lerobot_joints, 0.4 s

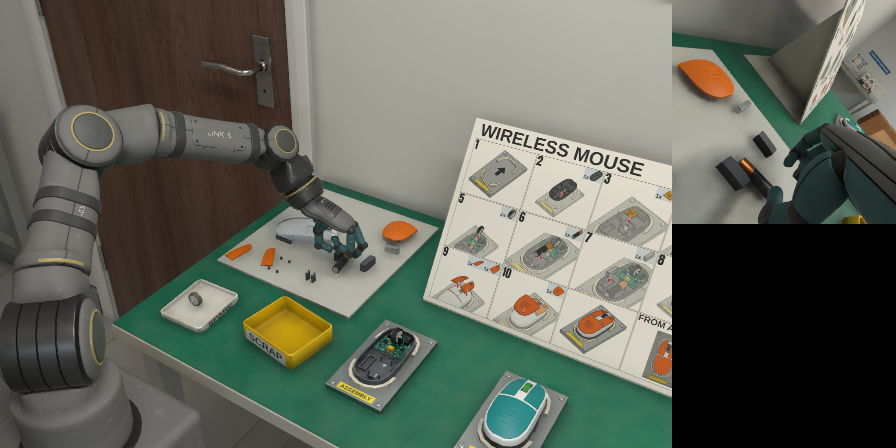R joints -42 55 -56 85 7 54 82, 552 -61 36, 0 0 -100, 13 -99 0, 15, tips 14 20 90, 14 59 91, 6 36 62. Torso joints 471. Base. Camera -257 -627 756, 68 48 -55, 56 -83 -2
{"j1.pos": -42.3, "j2.pos": 54.8, "j3.pos": -56.0, "j4.pos": 84.7, "j5.pos": 6.9, "j6.pos": 53.8, "j7.pos": 81.8, "grip.pos": 19, "thumb_x.pos": 13.7, "thumb_y.pos": 19.9, "thumb_z.pos": 90.3, "index_x.pos": 14.0, "index_y.pos": 58.7, "index_z.pos": 91.3, "middle_x.pos": 5.7, "middle_y.pos": 36.4, "middle_z.pos": 61.7, "t1.pos": 471.0, "forward.pos": 0.0, "left.pos": 0.0, "turn_left.pos": 0.0}

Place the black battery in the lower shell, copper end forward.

{"j1.pos": -41.5, "j2.pos": 57.7, "j3.pos": -54.4, "j4.pos": 85.1, "j5.pos": 8.0, "j6.pos": 51.2, "j7.pos": 83.3, "grip.pos": 19, "thumb_x.pos": 13.5, "thumb_y.pos": 20.2, "thumb_z.pos": 90.3, "index_x.pos": 13.8, "index_y.pos": 58.8, "index_z.pos": 91.2, "middle_x.pos": 5.7, "middle_y.pos": 36.4, "middle_z.pos": 61.8, "t1.pos": 471.1, "forward.pos": -0.1, "left.pos": -0.1, "turn_left.pos": 0.0}
